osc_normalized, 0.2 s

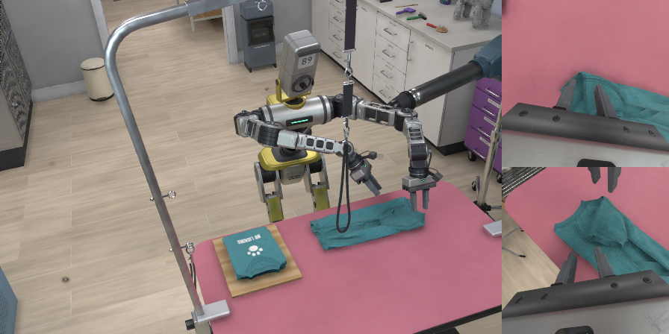R 485 189 983, 45 50 -74, 83 -54 14, 33. L 632 288 986, 33 -3 -94, 8 -99 6, 36. Base. Camera 1881 -550 2189, -81 15 -57, 23 97 -8

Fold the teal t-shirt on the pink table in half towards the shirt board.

[-0.028, 0.221, -0.043, 0.100, -0.002, -0.013, 0.39, 0.017, 0.011, -0.040, 0.000, 0.000, 0.000, 0.35, 0.000, 0.000, 0.000]
